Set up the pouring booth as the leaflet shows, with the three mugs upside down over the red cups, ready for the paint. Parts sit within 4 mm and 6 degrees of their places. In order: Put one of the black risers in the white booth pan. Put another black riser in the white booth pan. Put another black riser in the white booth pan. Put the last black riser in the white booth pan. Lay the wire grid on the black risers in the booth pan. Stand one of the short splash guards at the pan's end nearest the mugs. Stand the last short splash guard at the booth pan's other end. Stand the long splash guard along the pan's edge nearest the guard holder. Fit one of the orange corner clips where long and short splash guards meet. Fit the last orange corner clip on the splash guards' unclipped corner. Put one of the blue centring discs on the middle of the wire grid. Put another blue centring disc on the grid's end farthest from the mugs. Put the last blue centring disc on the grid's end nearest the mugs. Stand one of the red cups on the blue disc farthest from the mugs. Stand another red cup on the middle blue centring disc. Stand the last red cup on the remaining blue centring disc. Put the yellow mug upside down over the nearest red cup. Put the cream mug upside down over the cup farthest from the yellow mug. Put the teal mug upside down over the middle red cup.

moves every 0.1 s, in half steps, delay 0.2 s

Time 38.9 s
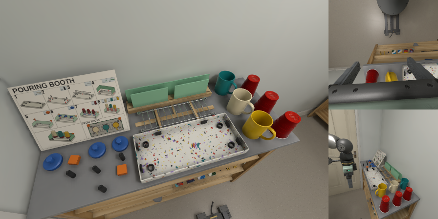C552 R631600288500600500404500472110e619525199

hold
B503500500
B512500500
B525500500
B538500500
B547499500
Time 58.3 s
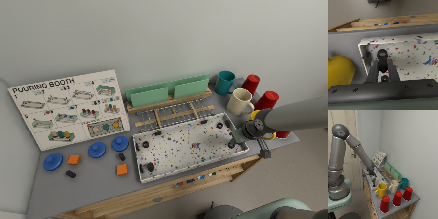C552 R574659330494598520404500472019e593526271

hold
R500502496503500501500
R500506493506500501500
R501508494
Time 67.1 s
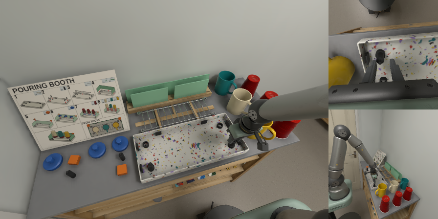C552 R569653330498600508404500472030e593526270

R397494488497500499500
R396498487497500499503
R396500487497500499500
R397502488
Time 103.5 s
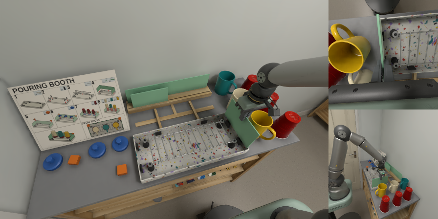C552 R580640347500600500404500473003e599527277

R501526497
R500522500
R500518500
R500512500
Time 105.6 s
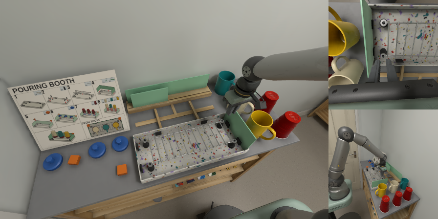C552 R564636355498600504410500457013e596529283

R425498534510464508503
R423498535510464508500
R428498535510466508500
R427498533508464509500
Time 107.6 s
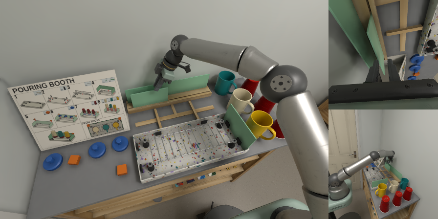C552 R483633390453588489522500402019e570578330

hold
R498500501
R500500500501500502500
hold
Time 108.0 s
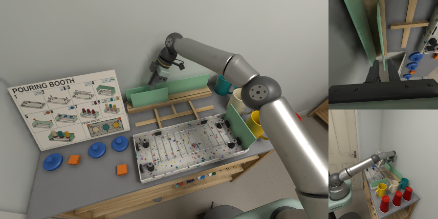C552 R479633391452587486527500404019e566583330

hold
R494522499
R491544496499500498500
R489548497
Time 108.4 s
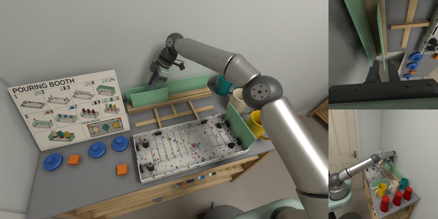C552 R479633391452587487527500404019e567583331

R489538497
R493528497
R494522499
R497512499
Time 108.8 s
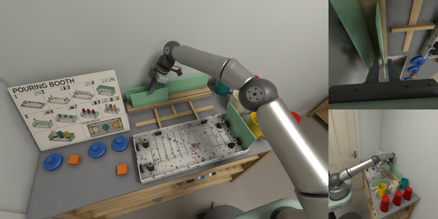C552 R477642390452587486527500404019e566586332

R500504500
hold
hold
R500500500500500500493
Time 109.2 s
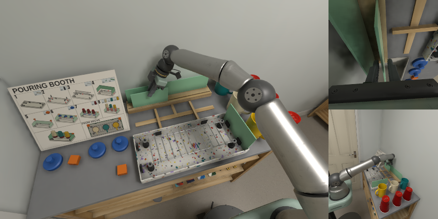C552 R476645390452587486527500404019e566587332

hold
R500500500500500500496
hold
R500500500500500500497
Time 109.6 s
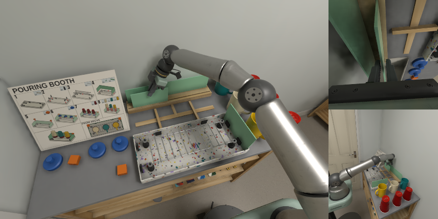C552 R476645390452587486527500404007e566587332

hold
hold
hold
R500486500
R500468500
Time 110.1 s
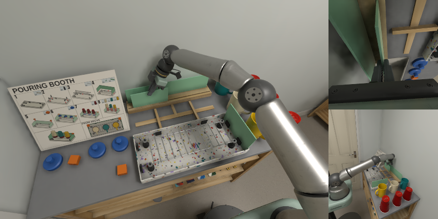C552 R476645390452587486527500404003e566587332

R500448500
R499434498500502500500
R496424490500512500500
R497422483500522500500
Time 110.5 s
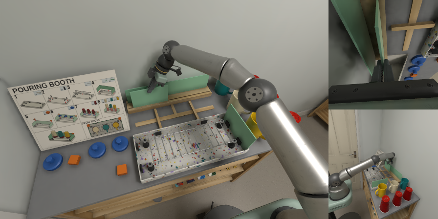C552 R476636390452587486527500404003e564584330

R496428474500530500500
R494438464500534500500
R492450449500536500500
R492464441500538500500
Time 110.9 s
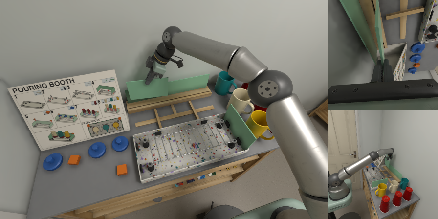C552 R475620386451587495509500400003e569567323

R491478435500538500500
R490490431500536500500e512434439
R492500430500536500500
R492508430500536500500
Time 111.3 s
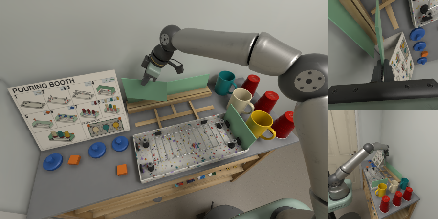C552 R473613372451587510480500402003e573550310

R489512429499536498500
R491516433499536498500
R493520431500536500500
R493520431500538500500
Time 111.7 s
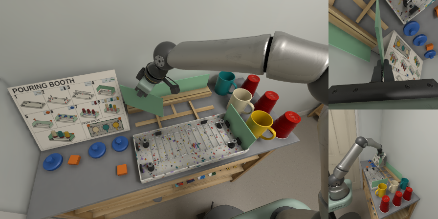C552 R471615357456587523454500411003e570540294

R493520431500538500500
R493520431500536500500
R493520431500536500500
R493522431500538500500
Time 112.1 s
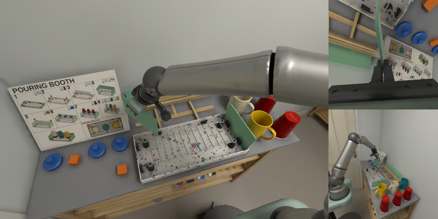C552 R470620342464587534431500428003e565536280

R494526433500538500500
R495528435500538500500
R496532439499536498500
R495536447499532498500
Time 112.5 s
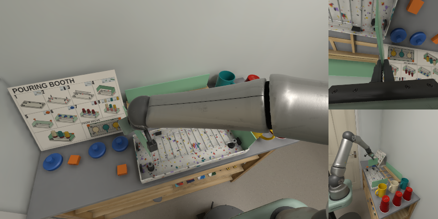C552 R469625327474586543414500450003e558535269

R497534464498526501500
R500530481500518500500
R502518492500510500500
hold
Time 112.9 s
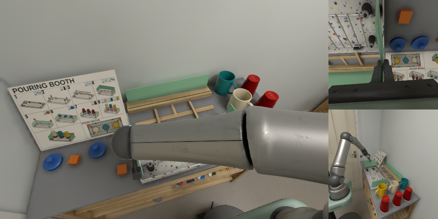C552 R468632317485587547405500470003e551538264

hold
hold
R499504503
R500508504
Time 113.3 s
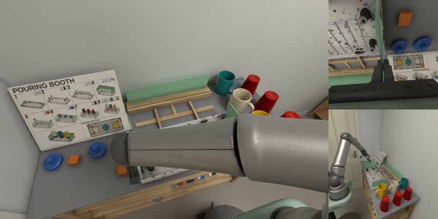C552 R468634317486587548404500473003e551538264

R499512503
R500514500
R500516500
R500518500
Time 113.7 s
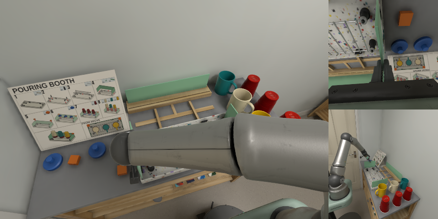C552 R468636317486587548404500473003e550539264

R500522496
R500524496
R501526497
R499524498
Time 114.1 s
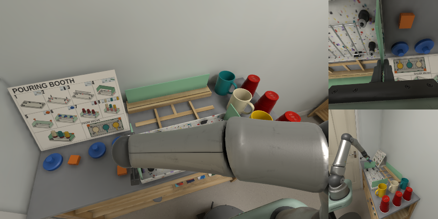C552 R468640317486587548404500473003e548540264

R500518500
R500510500
R500504500
hold
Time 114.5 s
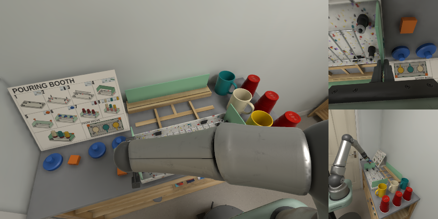C552 R468645317486587548404500472003e546542264

hold
R500504500498500501511
hold
hold
hold
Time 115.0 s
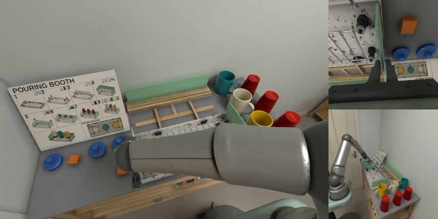C552 R468645317486587548404499472014e546542265

hold
hold
hold
hold
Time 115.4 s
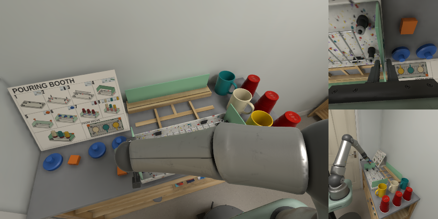C552 R468646316486587547404499472014e546542265

R503474493
R506452494
R516452523499496498500
R524470558498492497500
R527482570494482494500
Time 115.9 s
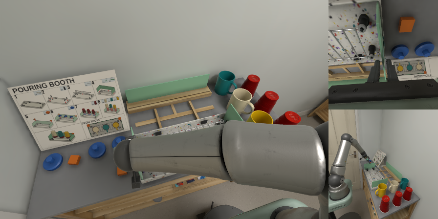C552 R469639316486587547404499472014e551539265

R525490567493470493500
R524496565492466491500
R524498565494466490500
R525498564494466490500
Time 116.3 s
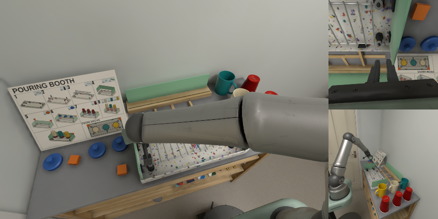C552 R475635331483590541410503456014e557538275

R525496564493466488500
R525496564494466487500
R524498565495466489503
R525498564497466488500
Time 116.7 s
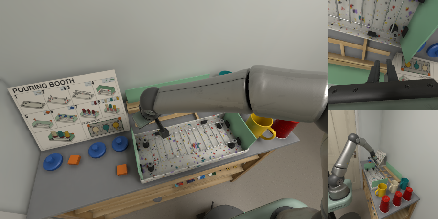C552 R480635345481593532425507435014e561540287

R526498566497466488500
R525496564497466488500
R526496566499466487500
R525496567502466487500
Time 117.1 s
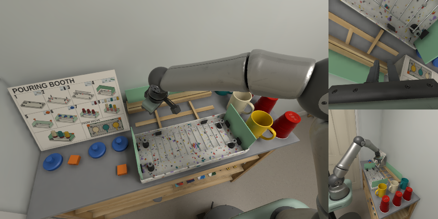C552 R486634360483595524445511417017e565545298

R525498567502466487503
R526496566502466487500
R526496566502466487500
R526496566504466488500
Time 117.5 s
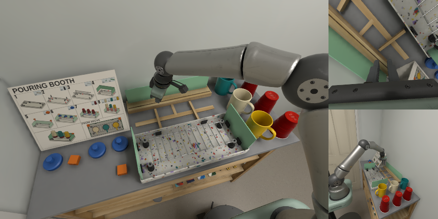C552 R491633374487597520470516406020e566552308

R526498569504466488500
R526496569504466488500
R526496569507468489500
R525496564508470490500
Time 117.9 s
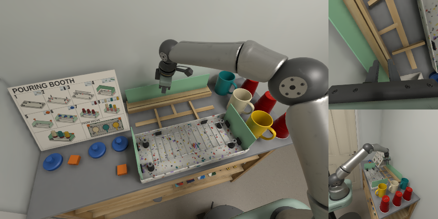C552 R497632389491598519497519402020e566560316

R521496557506472491500
R518498548505476492500
R512498535504482495500
R506498517
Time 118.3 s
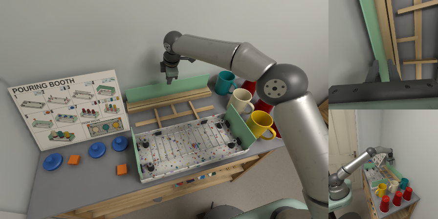C552 R502631403493597522520523405020e566568322

R501500506502498499500
R500500500
hold
R500502500
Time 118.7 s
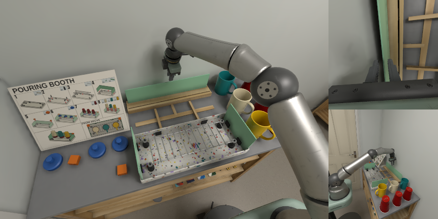C552 R504631406494597523527524407020e565570323

R498520504
R497538507
R497538507
R499530506
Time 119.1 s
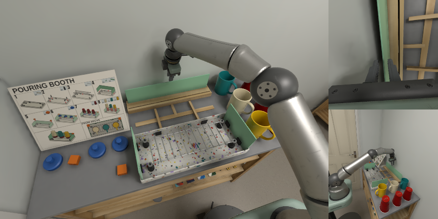C552 R503635407494597523527524407020e565572324

R499522506
R499520506
hold
hold
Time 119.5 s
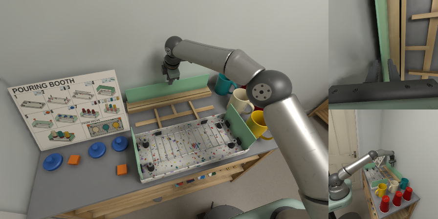C552 R503640408494597523526524407020e564574325

R500498500500500500495
hold
R500500500500500500495
R500500500500500500495
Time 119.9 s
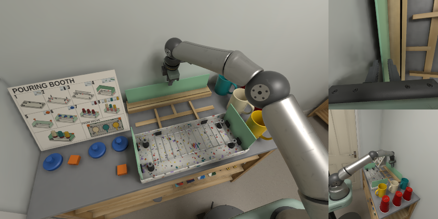C552 R503641408494597523526524407015e564574325

R500500500500500500496
R500500500500500500497
hold
R500500500500500500497
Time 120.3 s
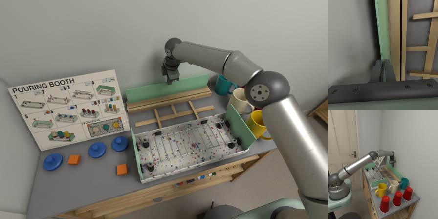C552 R503641408494597523527524407005e564574325

hold
hold
R499500503503500501504
hold
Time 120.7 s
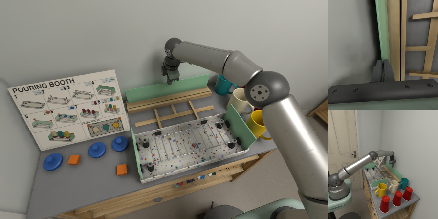C552 R503641408494597522527523406004e564575325

hold
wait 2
R500492500
R500484500
R502482499500500500500
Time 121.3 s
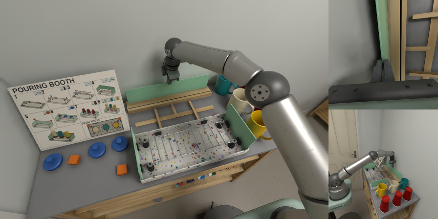C552 R503641408494597523526524407005e564574325

R501484497497500499500
R500486493492500498500
R502488487489500497500
R503490489489500497500
